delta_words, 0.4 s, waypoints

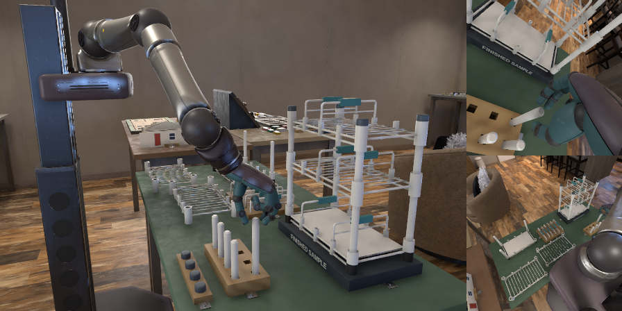R 44 315 733, 0 100 1, 98 0 18, 27, tips 15 25 124, 24 68 125, 6 68 125, -10 40 66, -21 39 59. Base. Camera 481, 0 23 97, 100 1 0

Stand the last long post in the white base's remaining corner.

R right 1 down 3 near 1 tipaway 0 open 1t500500500i500500500m500500500r500501498l499501499 B500500500
